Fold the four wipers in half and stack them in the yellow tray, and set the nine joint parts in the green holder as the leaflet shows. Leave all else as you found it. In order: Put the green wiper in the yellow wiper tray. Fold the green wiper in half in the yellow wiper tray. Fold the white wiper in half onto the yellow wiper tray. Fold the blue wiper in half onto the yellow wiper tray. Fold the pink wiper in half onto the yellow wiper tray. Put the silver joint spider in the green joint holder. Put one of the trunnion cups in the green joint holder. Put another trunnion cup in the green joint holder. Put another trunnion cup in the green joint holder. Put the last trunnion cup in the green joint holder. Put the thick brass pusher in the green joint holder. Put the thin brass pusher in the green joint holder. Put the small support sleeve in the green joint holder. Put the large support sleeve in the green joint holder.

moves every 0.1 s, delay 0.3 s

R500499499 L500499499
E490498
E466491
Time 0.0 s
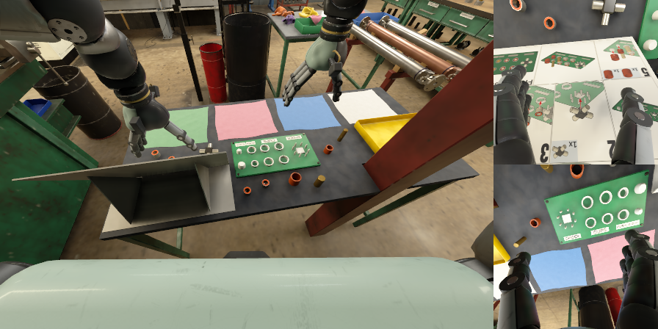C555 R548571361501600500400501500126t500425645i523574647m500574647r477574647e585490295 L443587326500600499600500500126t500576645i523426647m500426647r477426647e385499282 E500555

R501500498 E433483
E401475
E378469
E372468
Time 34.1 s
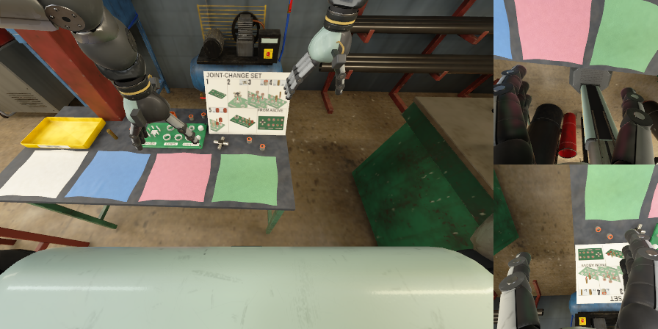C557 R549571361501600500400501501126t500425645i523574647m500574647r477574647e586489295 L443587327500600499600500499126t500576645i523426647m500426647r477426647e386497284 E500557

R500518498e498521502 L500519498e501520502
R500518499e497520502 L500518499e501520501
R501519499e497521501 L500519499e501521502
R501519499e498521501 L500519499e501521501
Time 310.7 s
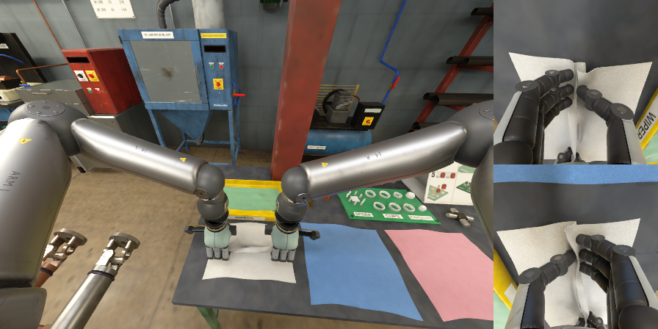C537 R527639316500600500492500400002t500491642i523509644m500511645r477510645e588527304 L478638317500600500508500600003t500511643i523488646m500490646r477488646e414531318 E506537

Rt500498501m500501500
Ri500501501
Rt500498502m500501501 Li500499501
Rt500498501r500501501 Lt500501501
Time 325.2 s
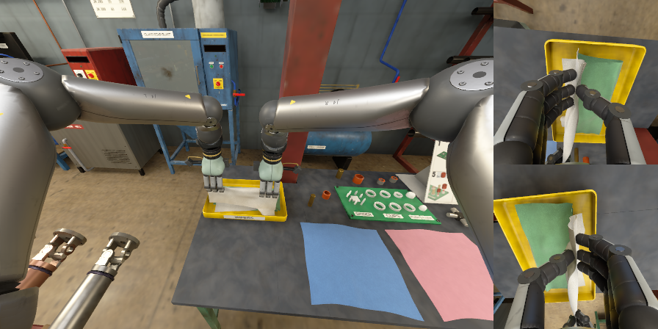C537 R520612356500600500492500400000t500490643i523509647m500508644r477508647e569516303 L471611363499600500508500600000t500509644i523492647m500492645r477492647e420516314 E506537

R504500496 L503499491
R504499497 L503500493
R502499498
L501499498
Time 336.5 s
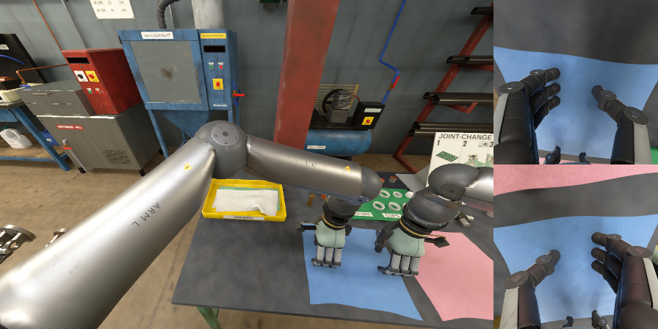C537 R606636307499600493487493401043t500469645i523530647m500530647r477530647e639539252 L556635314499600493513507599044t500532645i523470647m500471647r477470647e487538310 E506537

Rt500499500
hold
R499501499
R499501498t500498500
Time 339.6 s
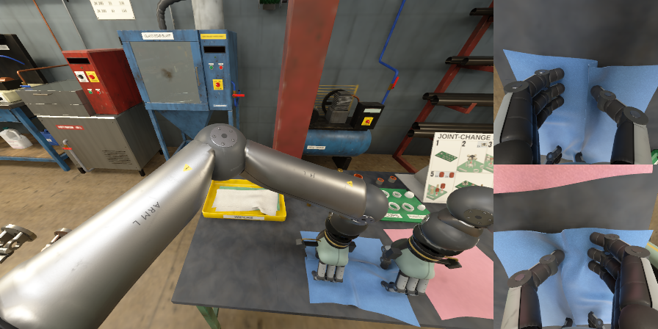C537 R605638298500600499487499401027t500478645i523529647m500522647r477522647e643545242 L555637306499600497513503599033t500531645i523479647m500480647r477479647e487539311 E506537

R500501505 L499500503t500500501i500501500m500501500r500501500
R500501504i500495499m500495499 L500500503t500496501i500502500m500502500r500501500
R499500503t500505498i500495499m500496499r500494499 L500500504t500494501
R499500503t500504499m500496500 L499500503t500492500r500501500
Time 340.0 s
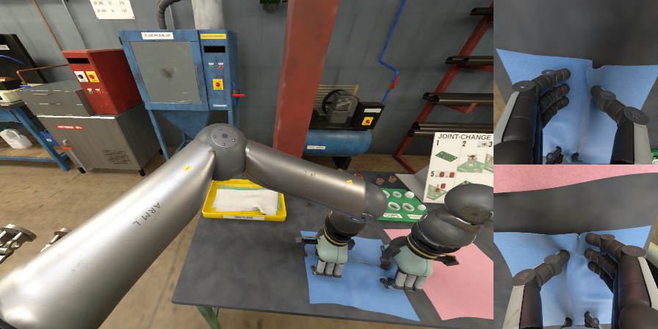C537 R605638300500600499487499401017t500484643i523520645m500518646r477523646e642545242 L555637307499600498513502599029t500530644i523484647m500484647r477484647e487538311 E506537

Ri500495500 Lt500490500
Ri500495500m500497500r500497500 Lt500496499i500504499m500503499r500504499
Rt500502500m500496499 Lt500492497i500507498m500506498r500507498
Ri500497500m500495499r500497500 Lt500489495i500509497m500509497r500509497
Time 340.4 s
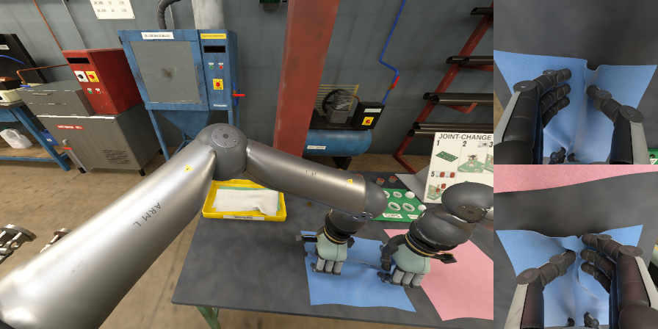C537 R605638301500600499487499401004t500492640i523516645m500514645r477513644e642545243 L556637309499600499513501599020t500523645i523485647m500485646r477485647e487538311 E506537

Rt500501501 Lt500490496i500507498m500507498r500507498
Rt500499501i500499500m500497500r500499500 Lt500503502i500494502m500495502r500495502
Rt500498502m500499501r500501501 Lt500503503i500492502
Rt500497502i500500501 Li500498501m500497501r500498501
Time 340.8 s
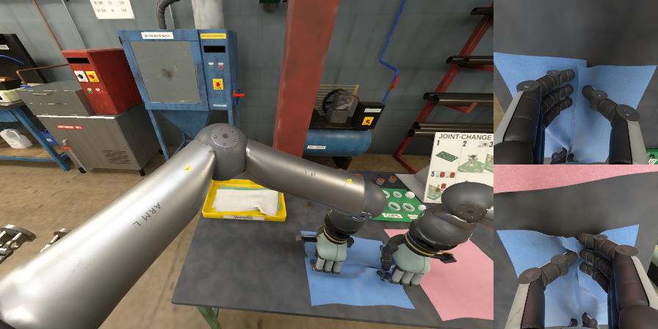C537 R605638301500600500487500401002t500493641i523513645m500513645r477511645e642545243 L556638308499600499513501599008t500516643i523491645m500490645r477491645e487538311 E506537

Rt500496502m500500501 Lt500501502i500496501m500497501r500497501
Ri500501501r500501501 Lr500497500
Rt500497502
Li500498500
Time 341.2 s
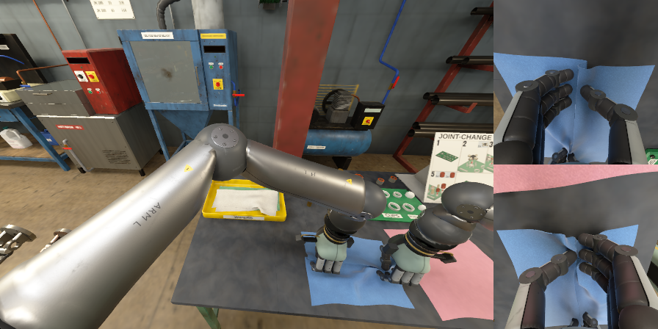C537 R605638301500600500487500401002t500492642i523513645m500512646r477511645e642545243 L556637308499600499513501599010t500516644i523489646m500488646r477488646e487538311 E506537

Rt500498501 Lm500499500
Lt500501500
L499500500t500502500i500498500m500498500r500499500
Rt500490502i500508502m500508502r500508502 L500500501t500507500i500495500m500495500r500496500
R499501501t500474503i500523503m500523503r500523503 L500500502t500511500i500492500m500492500r500492500
R499501501t500467502i500533501m500529502r500530502 L499500502t500516500i500490500m500488500r500490500
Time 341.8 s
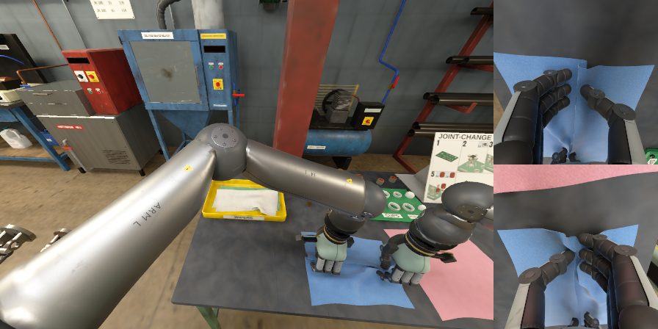C537 R605638301500600500487500401005t500489644i523513646m500512646r477511646e642545243 L556637308499600499513501599012t500516645i523486646m500486647r477485646e487538311 E506537

R499501499t500465500i500531501m500535500r500535500 L499500503t500519500i500488500m500484500r500488500
R499502498t500471497i500531498m500533497r500533497 L499500503t500522499i500488500m500481499r500488500
Rt500484498i500524497m500529496r500528496 L500500502t500523499i500485500m500480499r500488500
R499502498t500494499i500521497m500521496r500519496 L500500503t500521498i500484500r500490500
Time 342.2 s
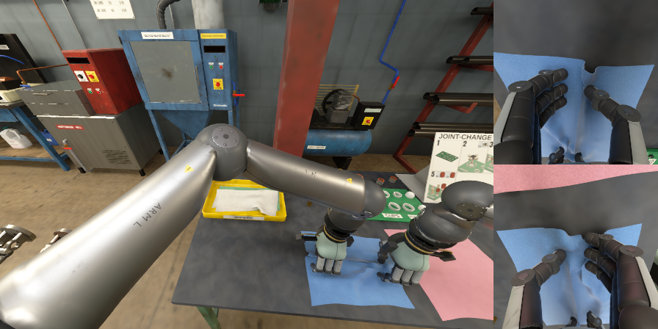C537 R605638302500600501487501401034t500472647i523526647m500524648r477524648e642544243 L556637309499600499513501599026t500523644i523479646m500480646r477479646e488538310 E506537

R499501499i500514497m500515497r500503499 L500500502t500506500i500485500m500496500r500491500
R499500499t500499500r500495502 L499500502t500498501i500489500m500503501
R499500500i500498500m500498501r500493502 L499500503t500495501i500501500m500502501r500502500
Rt500504500i500494502m500492503 L499499503t500490501i500509500m500504501r500507500
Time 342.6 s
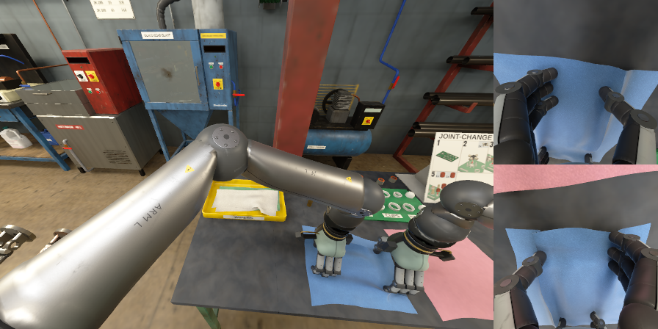C537 R605638302500600500487500401088t500448645i523556645m500554645r477557645e642544244 L556638311499600499513501599069t500545644i523465646m500458646r477466646e488538310 E506537

R500500501t500509500i500490503m500488503r500494501 L500499503t500486500i500513500m500506500r500510500
Rt500514500i500489503m500488503r500492501 L500500503t500487499i500511499m500507499r500509499
R499501500t500515500i500490502m500490502r500492501 L499500503t500501500i500497500m500501500r500494500
R499501500 L499500502
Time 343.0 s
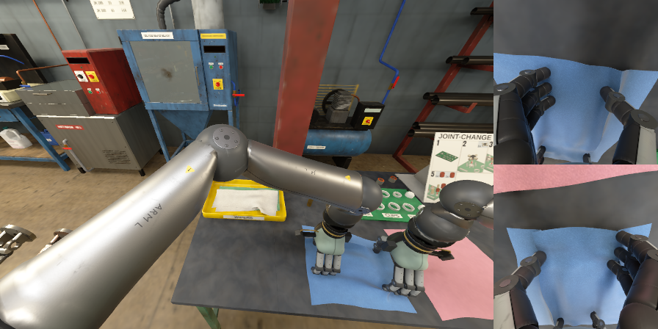C537 R605638303500600500487501401092t500449645i523559645m500558645r477554646e642544244 L556637313499600498513502599064t500541644i523462646m500460647r477466646e488539310 E506537

R500501501 L499500502t500508501
L499500501t500507501
Rt500502500 L499500501t500506501m500499500
R499501501t500504499i500493499m500493499r500495499
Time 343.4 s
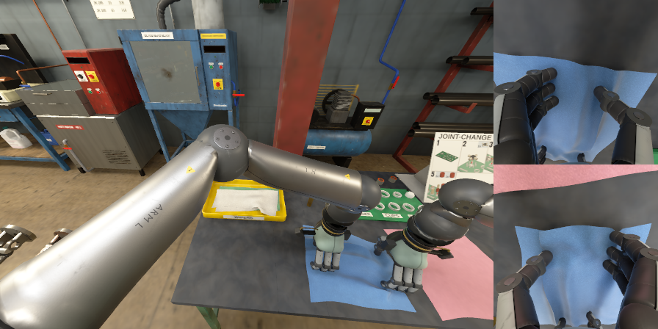C537 R605638303500600500487500401074t500459645i523552647m500551647r477547647e642544245 L556638314499600499513501599056t500536644i523465646m500463646r477466646e488539310 E506537

Rt500502500i500494500
R500501501t500501500r500496500
R500501501t500501500i500495500m500495500r500497500 Lt500504500
R499501501 Lt500504500
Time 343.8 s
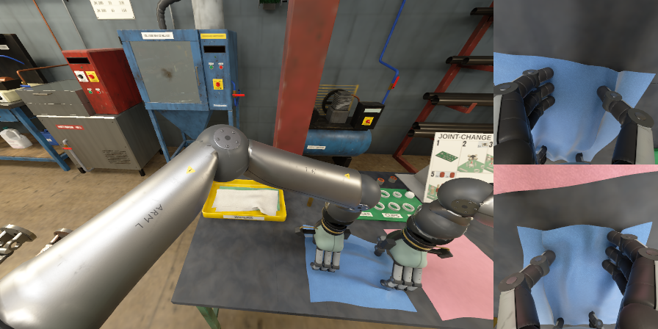C537 R606638304500600500487500401068t500463645i523548647m500548647r477545647e641543246 L556637314499600499513501599061t500540645i523462646m500461647r477462646e488539310 E506537

R499501501t500499500
Rt500499500r500498500
hold
hold
